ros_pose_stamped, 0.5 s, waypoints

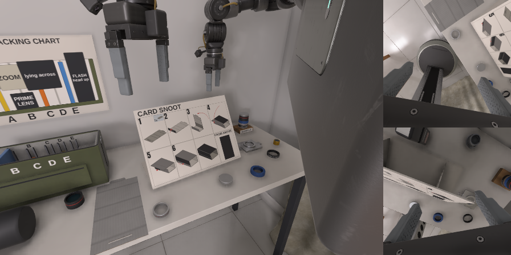R 394 -521 316, 0 0 -100, -6 -100 0, 91. L 383 -49 426, 0 0 -100, 0 -100 0, 110. Base. Camera 160 239 492, 37 -82 -43, -91 -40 -3
right_pose: {position: {x: 0.3943, y: -0.5207, z: 0.3160}, orientation: {x: -1.000, y: 0.028, z: -0.002, w: 0.001}}
right_gripper: {position: 0.0910}
left_pose: {position: {x: 0.3828, y: -0.0488, z: 0.4257}, orientation: {x: -1.000, y: 0.000, z: 0.000, w: 0.000}}
left_gripper: {position: 0.1100}
base: {forward: 0.0000, left: 0.0000, turn_left: 0.000}

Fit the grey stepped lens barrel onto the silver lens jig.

right_pose: {position: {x: 0.4732, y: -0.6384, z: 0.2686}, orientation: {x: -0.997, y: 0.074, z: 0.000, w: 0.000}}
right_gripper: {position: 0.0627}
left_pose: {position: {x: 0.3841, y: -0.0494, z: 0.4252}, orientation: {x: -1.000, y: 0.000, z: 0.001, w: 0.001}}
base: {forward: -0.0002, left: 0.0000, turn_left: 0.000}
